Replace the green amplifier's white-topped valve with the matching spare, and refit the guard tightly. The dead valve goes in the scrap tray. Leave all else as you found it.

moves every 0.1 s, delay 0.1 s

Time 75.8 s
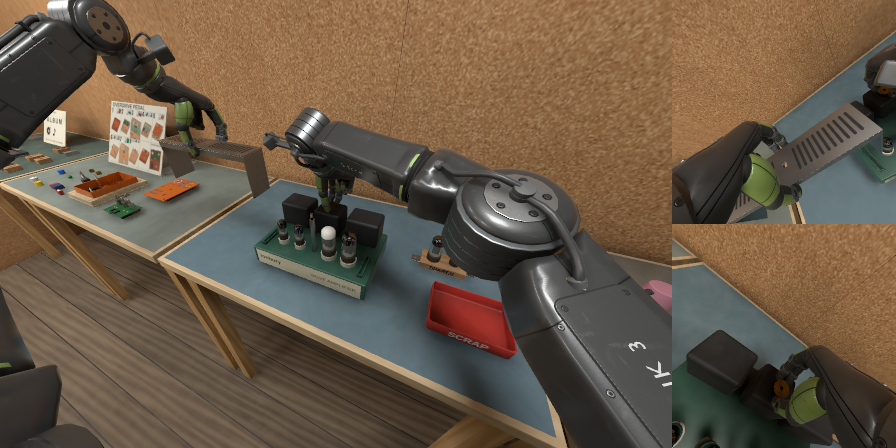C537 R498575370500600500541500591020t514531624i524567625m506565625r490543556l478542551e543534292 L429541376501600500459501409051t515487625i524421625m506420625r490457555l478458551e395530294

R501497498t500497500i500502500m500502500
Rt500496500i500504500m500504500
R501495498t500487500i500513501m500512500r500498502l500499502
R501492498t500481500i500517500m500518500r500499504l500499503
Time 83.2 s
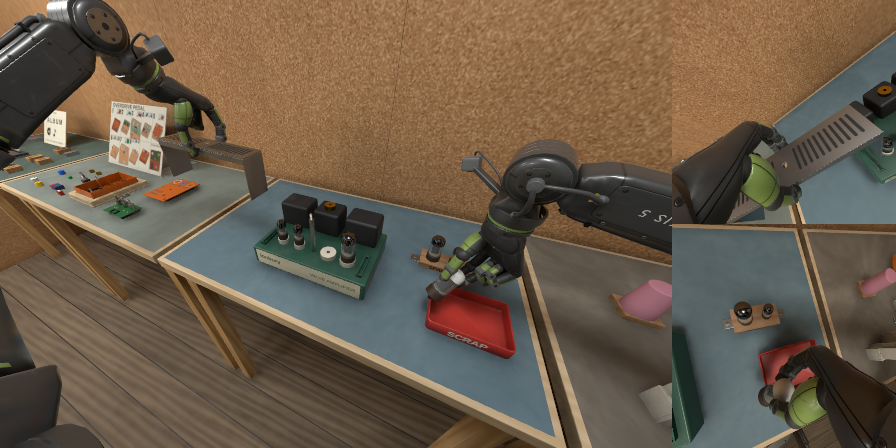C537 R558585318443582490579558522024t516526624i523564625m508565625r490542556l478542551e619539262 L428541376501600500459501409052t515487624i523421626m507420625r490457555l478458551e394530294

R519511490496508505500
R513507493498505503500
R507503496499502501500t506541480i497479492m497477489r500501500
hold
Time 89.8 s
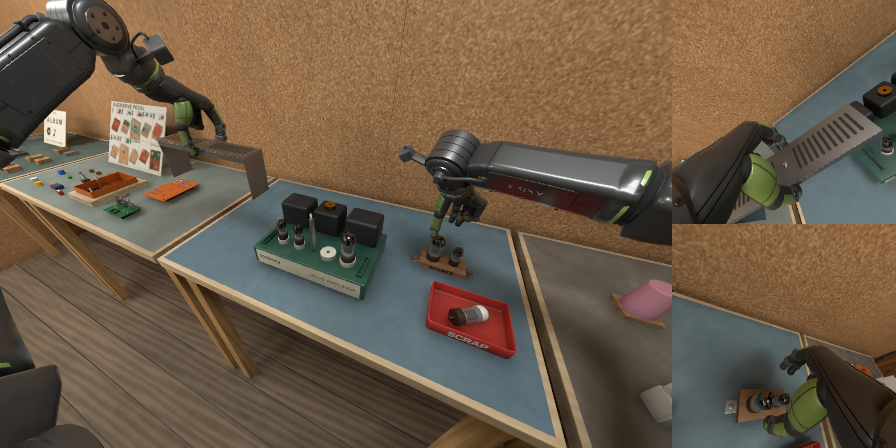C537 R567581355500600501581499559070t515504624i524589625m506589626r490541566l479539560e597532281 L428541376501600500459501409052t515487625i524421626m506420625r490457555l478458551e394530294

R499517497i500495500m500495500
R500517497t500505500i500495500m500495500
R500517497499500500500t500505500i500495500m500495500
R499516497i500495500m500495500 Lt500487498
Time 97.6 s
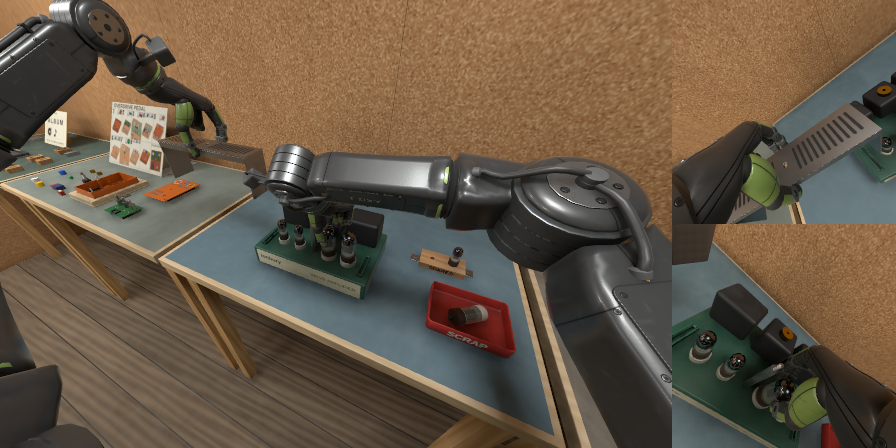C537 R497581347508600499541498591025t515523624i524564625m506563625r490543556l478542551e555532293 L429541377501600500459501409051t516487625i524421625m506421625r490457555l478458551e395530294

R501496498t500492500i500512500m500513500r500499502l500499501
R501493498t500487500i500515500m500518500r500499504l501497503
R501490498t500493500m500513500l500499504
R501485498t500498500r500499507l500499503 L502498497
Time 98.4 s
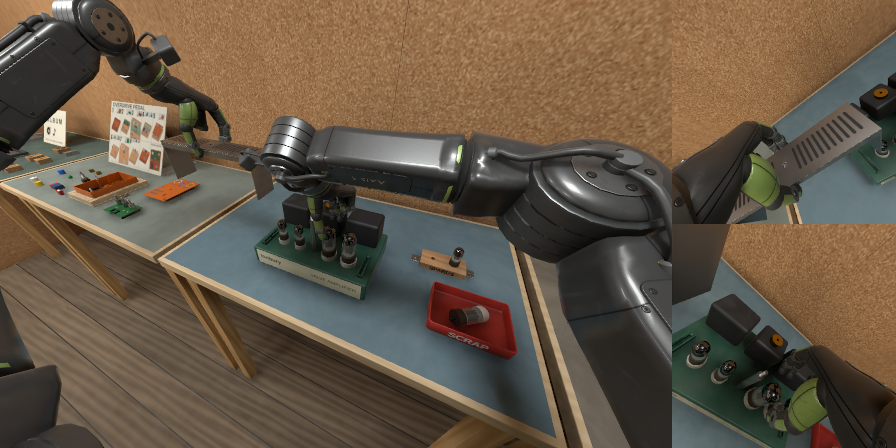C537 R498572346508600498540498592053t515513624i524580625m507581625r490541565l478540557e556526291 L433541374501600500459501409051t516487625i524421625m506421625r490457555l478458551e395530293

R542484475500500502500 L544498480
R543487474 L546498479500500499500e505493501
R542487474500500502500e543486481 L546499479t500481497m500508498e507491502
R541488474500500502500e542486477 L545499479e510491505
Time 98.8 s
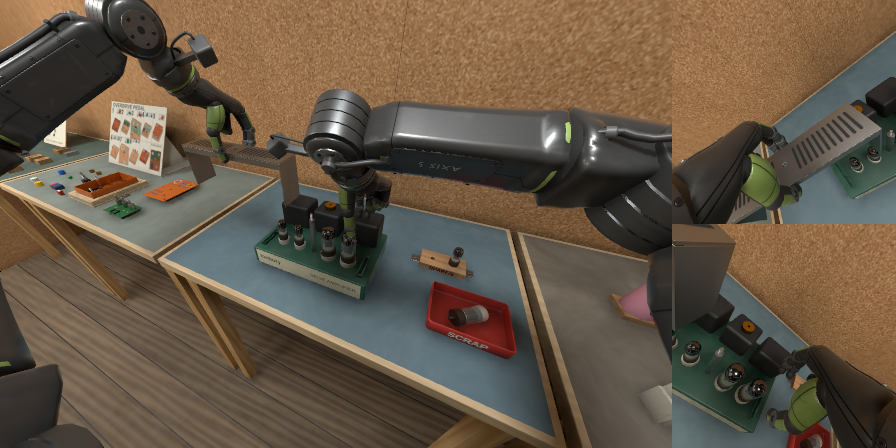C537 R514565336506600500540498592053t515513624i524580625m507581625r490541566l479539559e574522286 L450541367501600500459501409051t516487624i524421625m506421625r490457555l478458551e396528294

R541488474499500502500e542492477 L545499479e513490507
R541488475499500502500 L546499479e515488507
R542487475 L547499479e518487508
R542489475500501501500 L545503479e518489508
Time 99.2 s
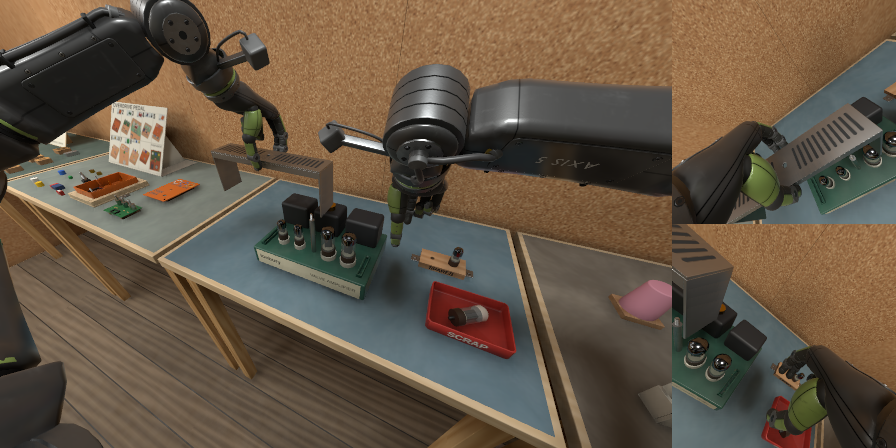C537 R529560327503600500540499592053t515513624i524580625m507581625r490541566l479539559e593518276 L467542360502600500460501408051t515487624i524421625m506421625r490457555l478458551e401523297

R536489477500501502500 L538514482500500499500e513495507
R530491481 L529527486
R521493486 L515539492
R513495491 L505543497
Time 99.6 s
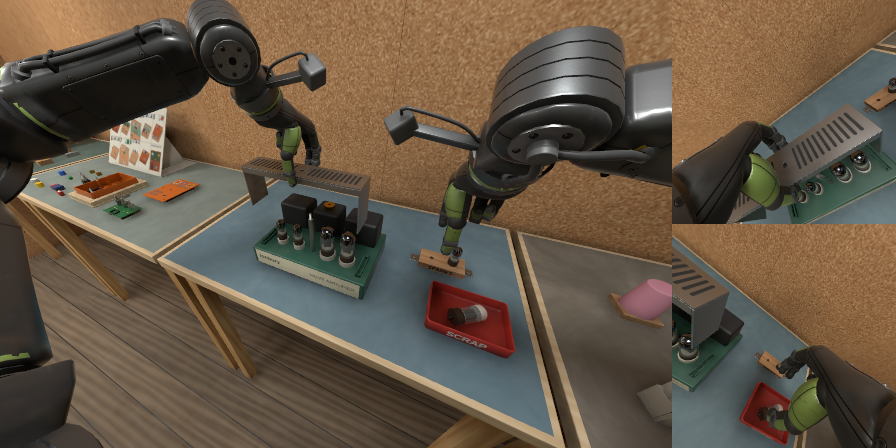C537 R545556317500600500541500591053t515513624i524580625m507581625r490541566l479539559e607519265 L484546352502600500460501408051t515487624i524421625m506421625r490457555l478458551e406520300

R506497495500500500500 L500538499
L499529499e495509501
L499519498
L500510498
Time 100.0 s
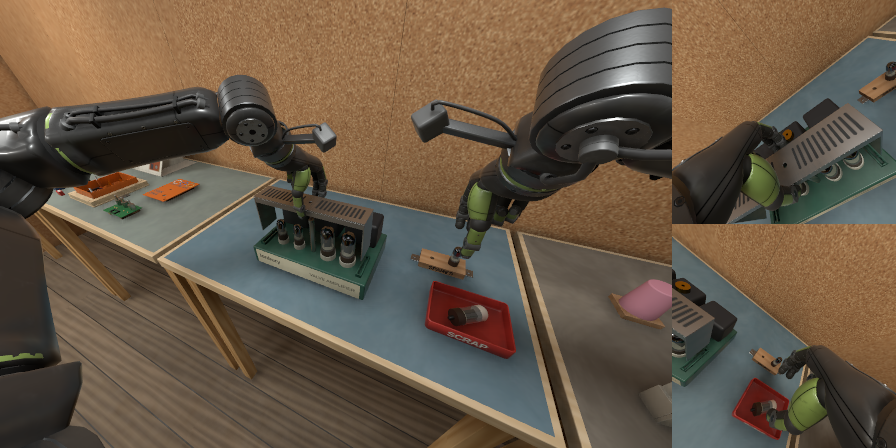C537 R551554314500600500541500591053t515513624i524580625m507581625r490541566l479539559e611520262 L487564351502600500460501408051t515487624i524421625m506421625r490457555l478458551e405526302

hold
L500500499
hold
hold
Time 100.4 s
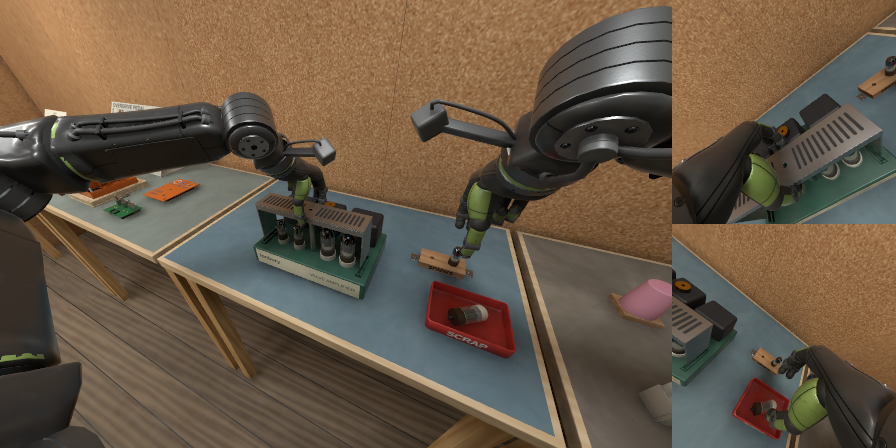C537 R551554314500600500541500591053t515513624i524580625m507581625r490541566l479539559e610520262 L487568351502600500460501408051t515487624i524421625m506421625r490457555l478458551e404527302

hold
L501499498501500502500
L501499497501500503500
L501500497
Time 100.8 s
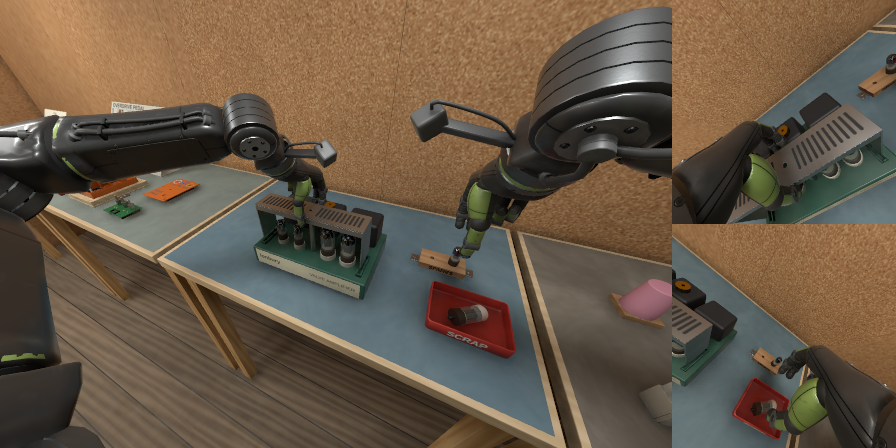C537 R551554314500600500541500591053t515513624i524580625m507581625r490541566l479539559e610520262 L487569350500600501460501408051t515487624i524421625m506421625r490457555l478458551e404527302

L500501498
L500501499
L500501499
L500501499
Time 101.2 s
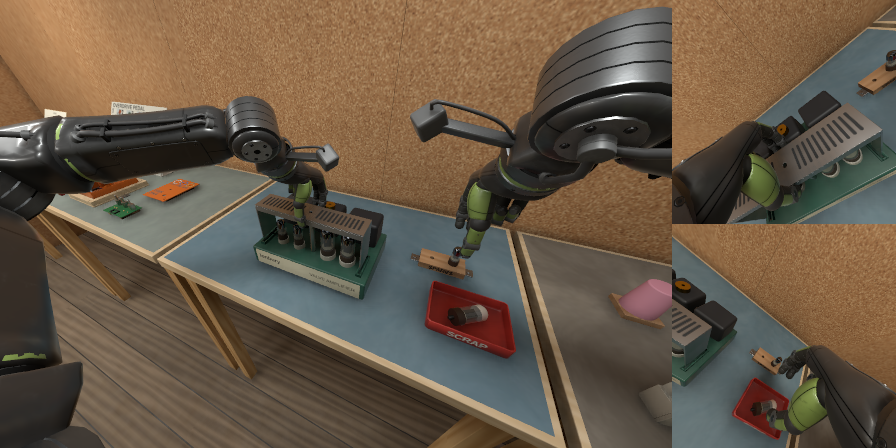C537 R551554314500600500541500591053t515513624i524580625m507581625r490541566l479539559e610520262 L487569350500600501460501408051t515487624i524421625m506421625r490457555l478458551e405527303

L500502499
L500502499
L500502498
L500503498
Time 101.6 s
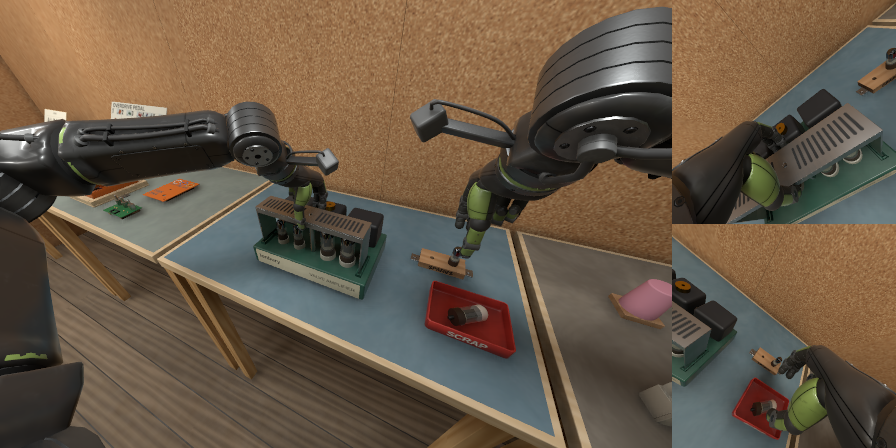C537 R551554314500600500541500591053t515513624i524580625m507581625r490541566l479539559e610520262 L487571350500600501460500408051t515487624i524421625m506421625r490457555l478458551e405528303

L501503499
L501503499
L500503499
hold
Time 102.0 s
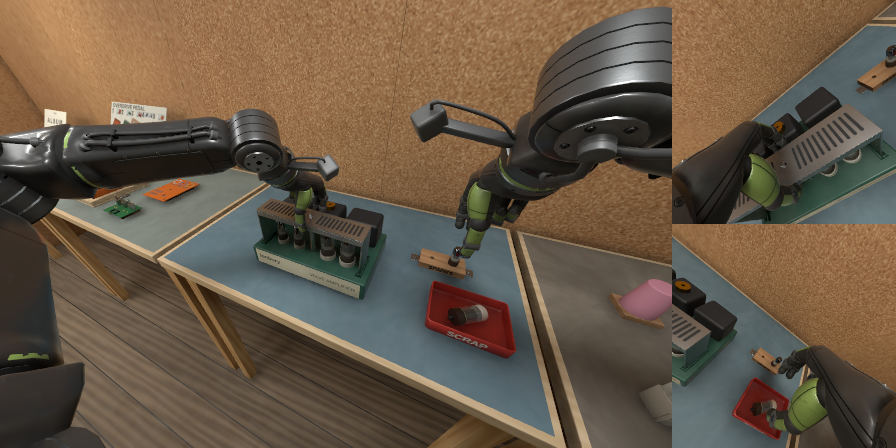C537 R551554314500600500541500591053t515513624i524580625m507581625r490541566l479539559e610520262 L487573350500600501460500408051t515487624i524421625m506421625r490457555l478458551e405528303

hold
hold
L501499499t501490499i500505500m500504499
Lt500499500i500501500m500501500
Lt500502500i500498500m500498500
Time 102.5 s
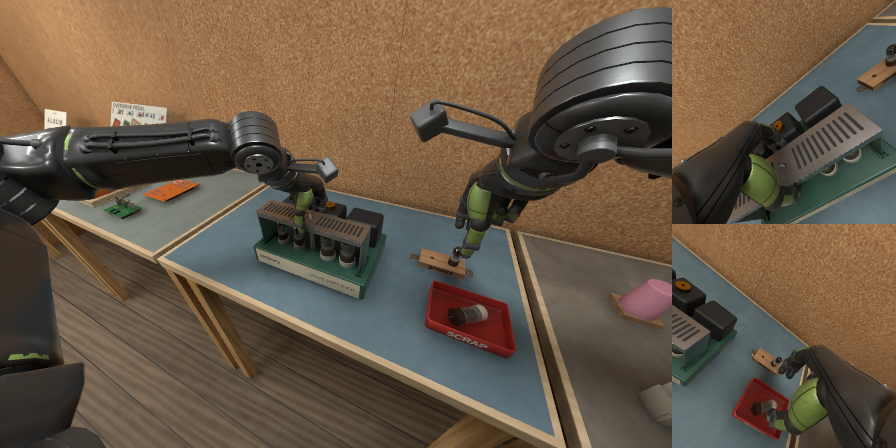C537 R551554314500600500541500591053t515513624i524580625m507581625r490541566l479539559e610520262 L487574350500600501460500408051t515487624i524421625m506421625r490457555l478458551e404529303

L500499499t500504500i500496500m500496500
Lt500504500i500494500m500494500r500501502l500501501
Li500496500m500496500r500502506l501503503
Lr500501504l501501504
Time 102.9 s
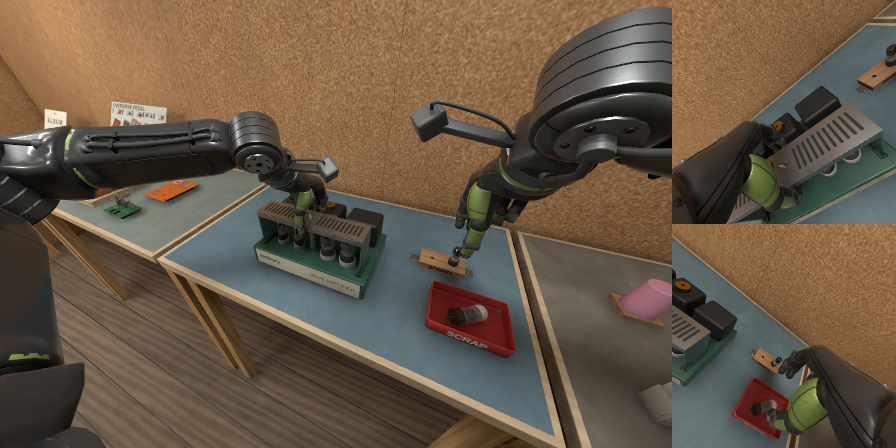C537 R551554314500600500541500591053t515513624i524580625m507581625r490541566l479539559e610520262 L487574350500600501460501408059t515491624i524417625m506416625r490458556l478458551e404529303

Lr500502504l501502504
L500498499t501500500r500501505l501501505
L500497499t500499500
L500494499r500499503l500499503
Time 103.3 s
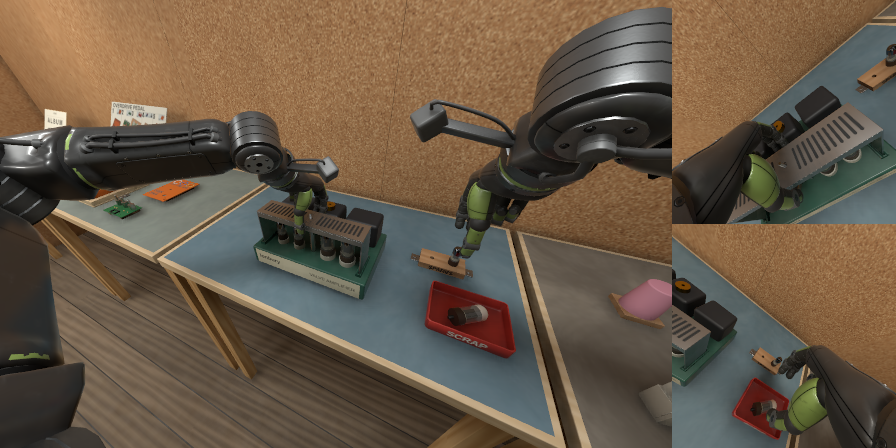C537 R551554314500600500541500591053t515513624i524580625m507581625r490541566l479539559e610520262 L487574350500600501460500408063t515492625i524415625m506415625r490460562l478461556e404529303

L500491499r500500502l500500502
L501484500l500500501
L502476502r500500501
L506476509
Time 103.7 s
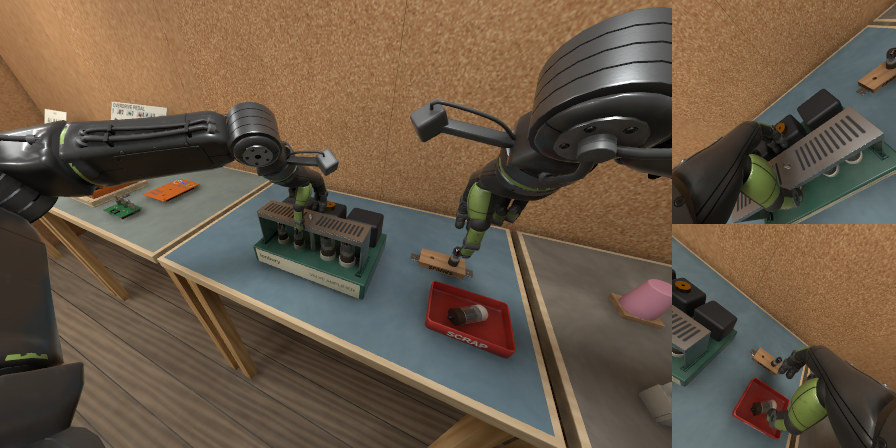C537 R551554314500600500541500591053t515513624i524580625m507581625r490541566l479539559e610520262 L487571350500600501460500408062t515492625i524415625m506415625r490460565l478461559e405528303

L511484521e518491508
L515494529e523494512
L517498532e525498514
L516500530e524501514
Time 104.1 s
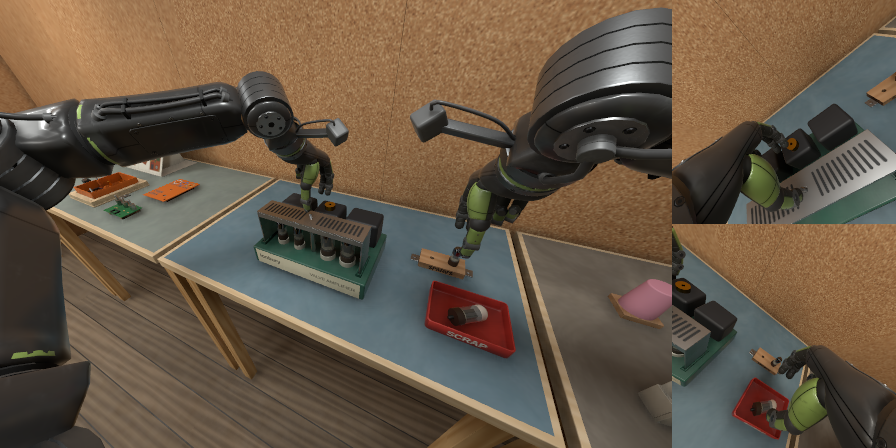C537 R551554314500600500541500591053t515513624i524580625m507581625r490541566l479539559e610520262 L490563357500600501460500408062t515492625i524415625m506415625r490460566l478461559e412524306

L514502526e522502512
L510504519e516503509
L505506510e509504506
L502505504e503503503
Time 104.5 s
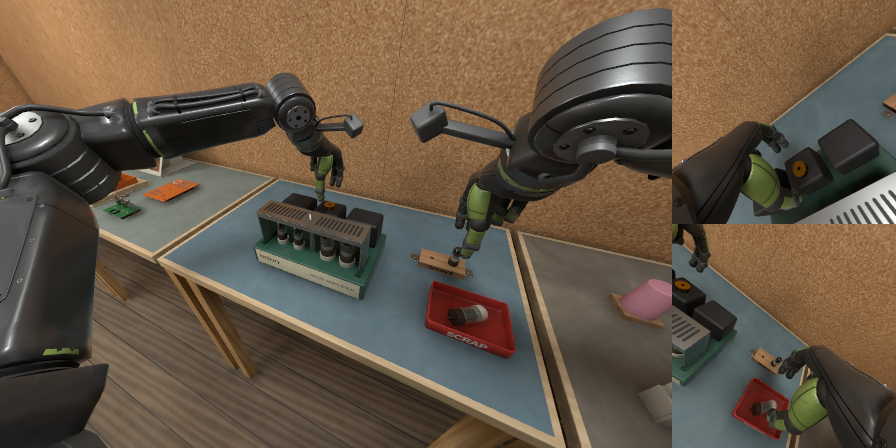C537 R551554314500600500541500591053t515513624i524580625m507581625r490541566l479539559e610520262 L497564370499600500460500408062t515492625i524415625m506415625r490460566l478461559e421525311

R500499499 L500502500500500500500
hold
L500499499
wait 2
L499507498t500496500i500506500m500505500
